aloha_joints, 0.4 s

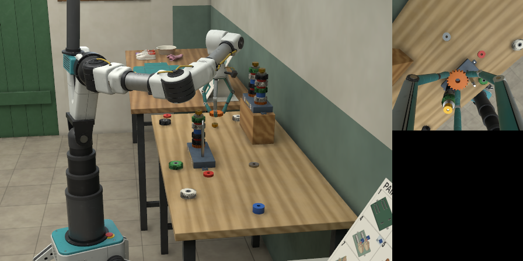R joints 101 66 -80 100 -85 105 38, 489 -320 216, 0 0 -100, -100 5 0, 48, tips 0 -30 198, 26 15 199, -27 16 199. Torso joints 302. Base. Camera -484 -2219 917, 40 85 -34, 91 -42 0
[1.756, 1.152, -1.397, 1.754, -1.481, 1.832, 0.662, 0.28, 0.000, -0.030, 0.198, 0.026, 0.015, 0.199, -0.027, 0.016, 0.199, 0.302, 0.000, 0.000, 0.000]

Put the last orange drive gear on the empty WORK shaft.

[1.757, 1.177, -1.391, 1.797, -1.468, 1.838, 0.682, 0.19, 0.000, -0.013, 0.194, 0.002, 0.002, 0.191, -0.003, 0.002, 0.191, 0.302, 0.000, 0.000, 0.000]
